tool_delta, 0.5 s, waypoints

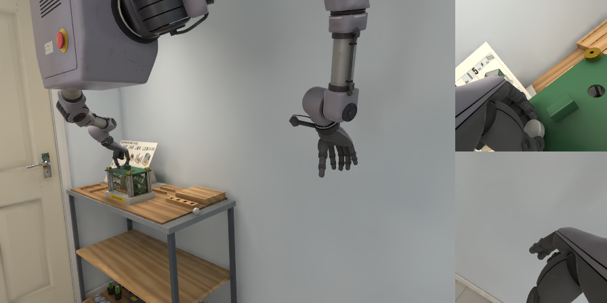R 296 185 833, 0 100 0, 66 0 75, 96, tips 15 -12 123, 26 105 124, 5 106 125, -16 106 122, -40 102 103. L -577 274 1515, 0 100 0, -66 0 -75, 21, tips 15 -28 124, 22 -65 125, 5 -65 125, -12 -43 56, -28 -40 51. Base. Camera 453, -1 14 99, 100 4 0

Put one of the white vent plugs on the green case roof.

R500500500 L500500503500500500485t501488497i500507498m500506498r500501500l500501501 B500499500
